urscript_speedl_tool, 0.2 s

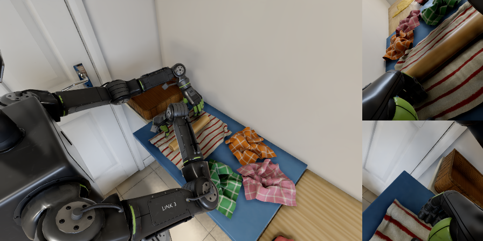R -115 643 543, 1 100 0, -70 0 72, 34, tips 15 22 124, 21 72 125, 4 72 125, -13 72 122, -28 74 109. L 25 644 679, 0 100 0, -69 0 73, 34, tips 15 -22 124, 21 -71 125, 4 -71 125, -12 -72 121, -28 -74 109. Base. Camera 669, -3 72 69, 100 4 0

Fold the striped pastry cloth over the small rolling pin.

speedl(in_tool([0.002, -0.001, 0.035, 0.00, 0.00, 0.00]), a=5) # right
rq_move(164) # right
set_thumb([0.000, 0.000, 0.000]) # right
set_index([0.000, 0.000, 0.000]) # right
set_middle([0.000, 0.000, 0.000]) # right
set_ring([0.000, 0.000, 0.000]) # right
set_little([0.000, 0.000, 0.000]) # right
speedl(in_tool([-0.001, 0.000, 0.032, 0.00, 0.00, 0.00]), a=5) # left
rq_move(166) # left
set_thumb([0.000, 0.000, 0.000]) # left
set_index([0.000, 0.000, 0.000]) # left
set_middle([0.000, 0.000, 0.000]) # left
set_ring([0.000, 0.000, 0.000]) # left
set_little([0.000, 0.000, 0.000]) # left
set_base([0.000, 0.000, 0.00])
